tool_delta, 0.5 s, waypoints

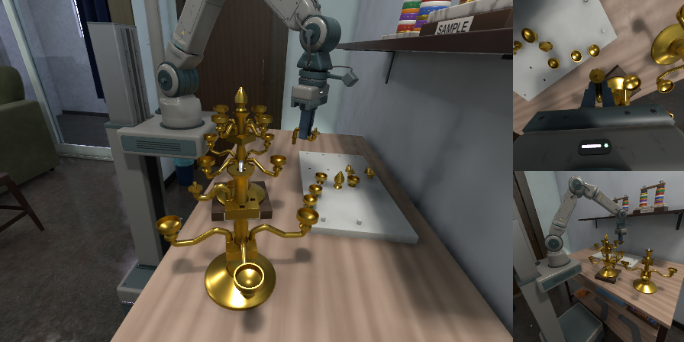R 132 197 614, -2 100 2, -58 0 -82, 11. Base. Camera 439, 2 45 89, 100 -3 0

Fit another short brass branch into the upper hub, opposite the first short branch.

R538638481498502428489
